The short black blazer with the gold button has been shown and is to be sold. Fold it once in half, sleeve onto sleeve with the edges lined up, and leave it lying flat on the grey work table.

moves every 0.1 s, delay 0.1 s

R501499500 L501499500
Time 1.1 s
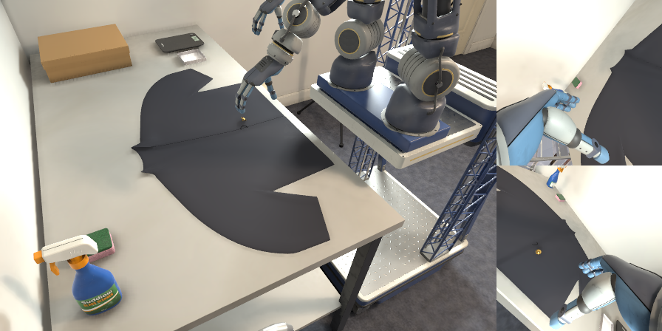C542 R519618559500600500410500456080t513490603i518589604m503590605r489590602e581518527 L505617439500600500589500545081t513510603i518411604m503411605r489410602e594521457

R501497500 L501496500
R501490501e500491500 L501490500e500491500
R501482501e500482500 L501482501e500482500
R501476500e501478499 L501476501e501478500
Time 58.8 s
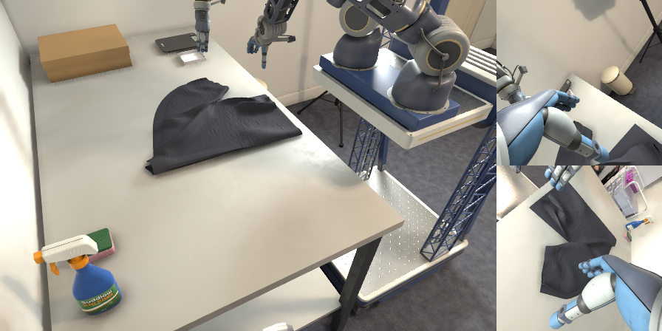C542 R457640585487596525506526404080t513491604i517586605m504587605r489588602e521549565 L510643554493599514531516406081t513510603i518411604m503411605r490410602e542542473

R490509465498500503500t500503501i500499500m500499501r500496500e492498486 L505512501501503501500
R488512459496500505500t500509502i501500500m500497501 L505514501501504502500
R487513454495501506500t499502500i500503498m500499500 L506514501501506503500
R487514452494501507500t500506501m500498500 L506514502502507503500
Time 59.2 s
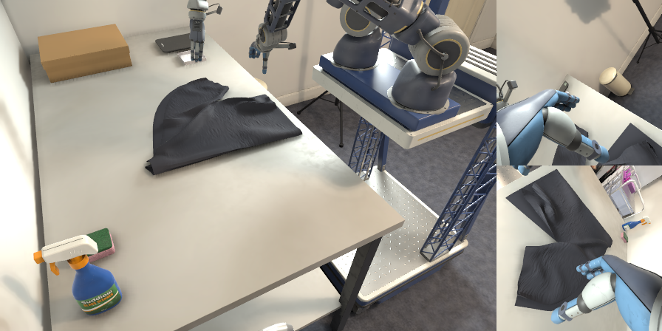C542 R451646569482596521504523403070t513498606i518580607m504583606r489583602e517549560 L512649555492598516526517405081t513510603i518411604m503411605r490410602e540546474

R486514452493501508500t500516501i500496501m500495500 L506513501503508503500
R486515453492501508500t501528499i500490501m500492500 L506513501502509503500
R487516453491501508500t501522499i500492501 L506513501502509504500
R487517454491501509500t500486499i500509498m500504500 L506513502503509504500
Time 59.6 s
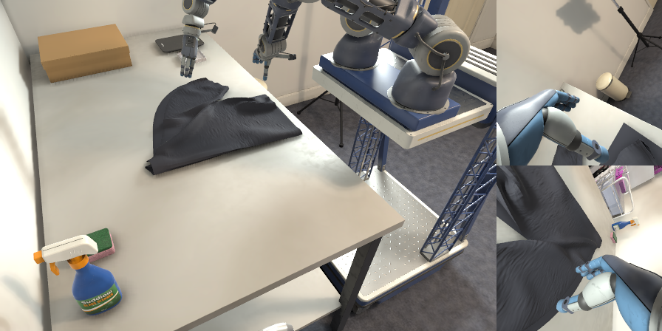C542 R443653547471595512501512401044t513518606i517573608m504576605r489583602e515553559 L514655556489597520512522403081t513510603i518411604m503411605r490410602e535555470

R487519455492501509500t499475499i500511497m500507500 L506513501503510504500
R487521455493501509500 L506515501502509504500
R488522456493501508500 L505517501502508503500
R489524461494501506500 L505519501502506502500
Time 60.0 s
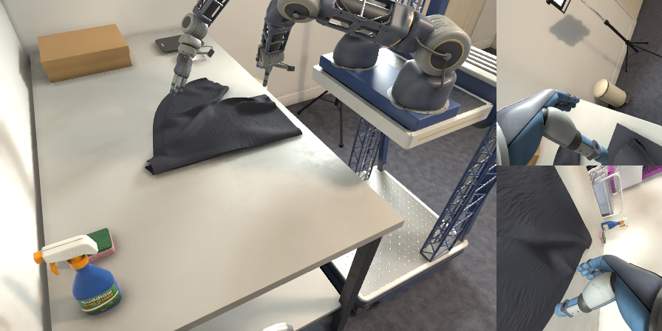C542 R436662527459591501498501400070t512498605i517582605m504582605r489583602e511564560 L516662557487596526497526403081t513510603i518411604m503411605r490410602e530566465

R490525466496500504500 L505520501501504502500e495521502
R492525473 L504521501e497515508
R495524480 L503521501e497517507
R497521487 L502520500e498515506
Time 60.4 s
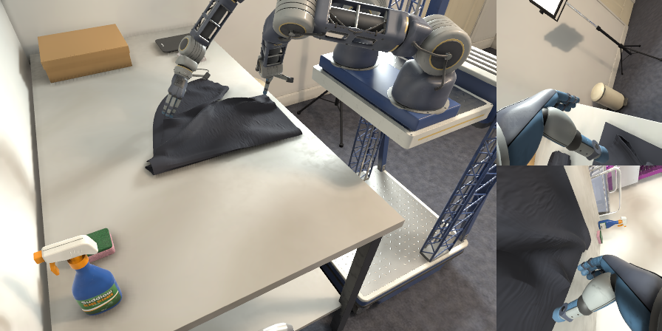C542 R431674513455589497498496400073t512497605i517582605m504582605r489583602e506577557 L517672557486595528492527404081t513510603i518411604m503411605r490410602e529574467

R499518493 L502517500e498515504
R500513497 L502512500e499510504
R501507499 L501508500
R501503500 L501504500
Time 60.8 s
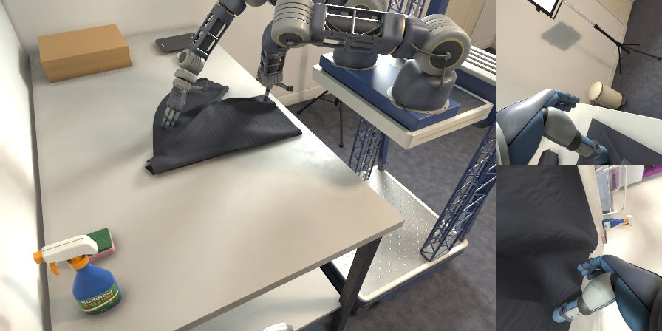C542 R431681510455589497498496400073t512496605i517582605m504582605r489583602e505583555 L518679557486595528492527404081t513510603i518411604m503411605r490410602e528579469

R501500500
hold
Rt501500500i501501500
hold
hold
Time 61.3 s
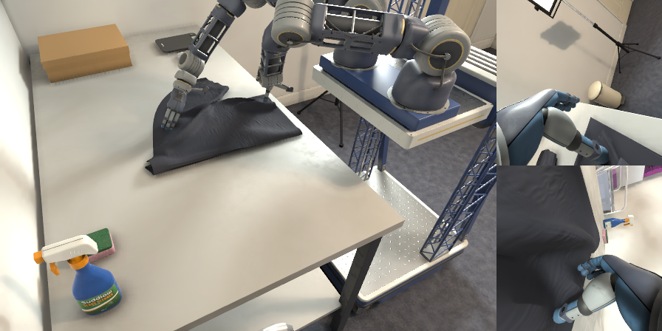C542 R431682510455589497498496400074t512496604i518583605m504582605r489583602e505583555 L517679557486595527492526404081t513510603i518411604m503411605r490410602e528578469

hold
Rt502500500
R500500500t502493499i501507499m500507500r500507500
R499500500t502492498i501508498m500508500 L500501502t500500499
R497501501t502492498i500507498 L499501505
R493501501t502494498i500503498 L498501508
R491500501 L498500512t499496501
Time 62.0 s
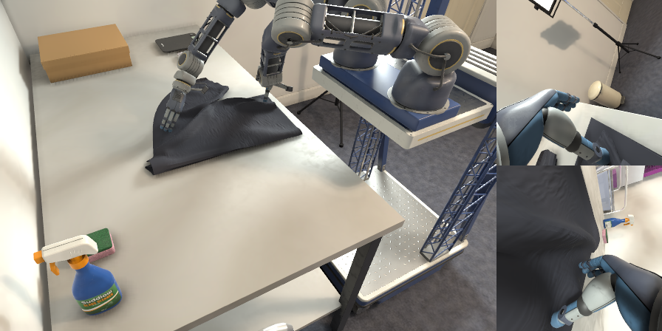C542 R429682510455589497498496400080t513489603i518589604m504590605r489589602e504584554 L517679559486595527492526404081t513512602i518411604m503411605r490410602e528579470

R490500501 L497500514t499495502
R489501501 L496500515t500493502
R489501500t499501500 L496500515t500491503
R489500500t499502500i500503499 L497500515t500491502
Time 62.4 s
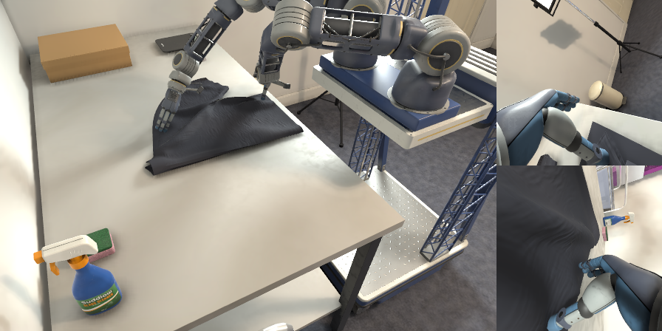C542 R424682511455589497498496400080t514486602i518589604m504590605r489590602e502587550 L515679565486595527492526404081t512511602i518411604m503411605r490410602e528583472

R490500501t499503501 L497500513
R493499500t499504501i499502499 L498500510
R496497500t500505501i499500500 L499498506t501496501
R498494500t499506502i500498501 L501494504t501498500
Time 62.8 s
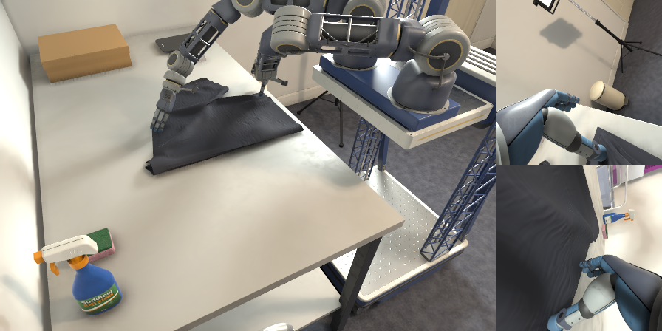C542 R420682511455589498498496400080t514488602i518591603m504590605r489590602e502588547 L513679569486595527492526404081t512507604i518411604m503411605r490410602e528587473

R499487500t499505501 L501487502t501500500
R500480500t499502501 L501480501
R501471500t500498500e501475498 L501471500t500504500
R501463500t500496500 L501464500t500504500
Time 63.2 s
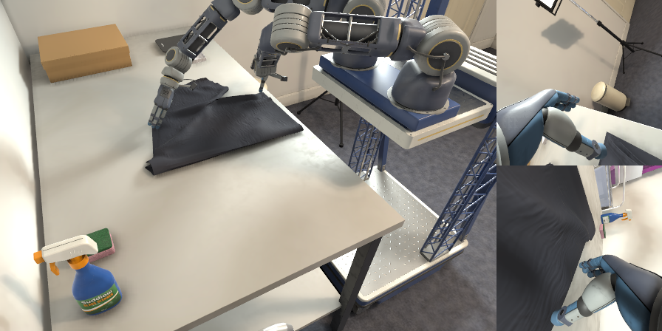C542 R420676511455589497498496400080t513493604i518590604m504590605r489590602e502582547 L513672570486595527492526404081t513506604i518411604m503411605r490410602e529581472

R501457499 L501458500
R501457500 L502457500
R501462500 L502462500
R502471500 L502472500
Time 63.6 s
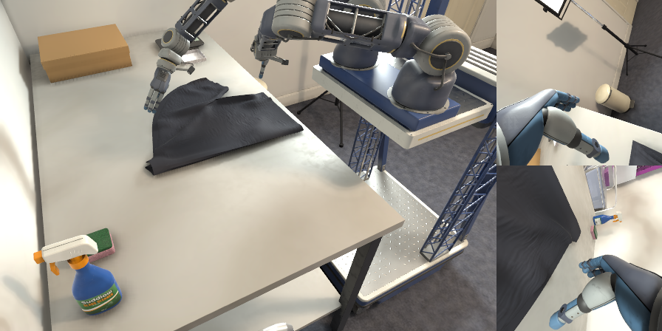C542 R420658511454589497498496400080t513489603i518590604m504590605r489590602e504567547 L513655570486595528492527404081t513510603i518411604m503411605r490410602e529571466

R502484500 L501485500
L501495500
hold
L502499500
